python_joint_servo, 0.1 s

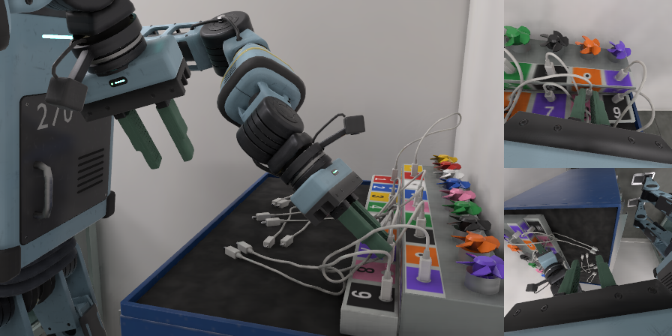R joints 108 74 -86 129 -75 69 -41, 360 -236 197, 22 45 -87, -96 -5 -27, 30. L joints 104 -12 -120 64 -126 49 -91, 605 -136 70, 75 -18 -64, -23 -97 0, 11. Torso joints 518. Base. Camera 575 -730 310, -22 94 -24, 97 23 0
right.servo_j([1.883, 1.291, -1.503, 2.254, -1.302, 1.210, -0.715])
right.gripper.move(0.030)
left.servo_j([1.809, -0.209, -2.088, 1.110, -2.204, 0.857, -1.592])
left.gripper.move(0.011)
torso.move(0.518)
base.move(0.000, 0.000, 0.000)

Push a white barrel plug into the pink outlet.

left.servo_j([1.799, -0.212, -2.093, 1.103, -2.212, 0.852, -1.587])
left.gripper.move(0.000)
